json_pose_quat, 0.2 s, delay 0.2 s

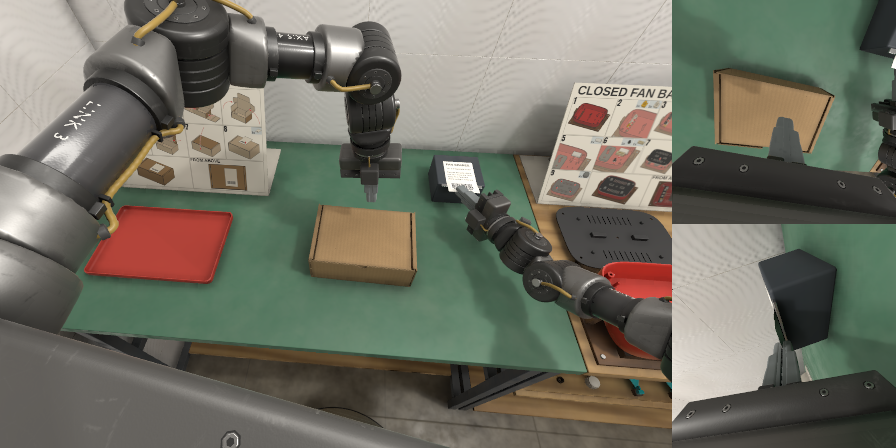R 720 -153 82, 80 58 -15, -17 -3 -98, 0. L 577 55 170, 1 -10 -99, 12 -99 10, 0. Base. Head 14 54. Camera 122 18 691, 57 14 -81, 24 -97 0
{"right": {"position": [0.720, -0.153, 0.082], "rotation": [0.590, -0.663, 0.372, -0.274], "gripper": 0.000}, "left": {"position": [0.577, 0.055, 0.170], "rotation": [0.052, 0.997, 0.062, 0.002], "gripper": 0.000}, "base": [0.000, 0.000, 0.000], "head": [0.244, 0.944]}

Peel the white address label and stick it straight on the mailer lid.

{"right": {"position": [0.720, -0.153, 0.108], "rotation": [0.592, -0.661, 0.370, -0.276]}, "left": {"position": [0.577, 0.055, 0.171]}, "head": [0.244, 0.942]}
